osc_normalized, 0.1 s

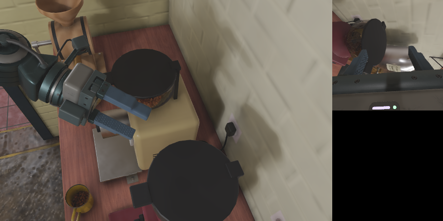R 515 -302 540, 8 -93 -37, 3 -37 93, 82. Camera 314 -438 933, 52 20 -83, 39 -92 2

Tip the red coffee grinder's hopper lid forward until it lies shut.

[-0.009, 0.038, 0.025, 0.000, 0.000, 0.000, -1.00]
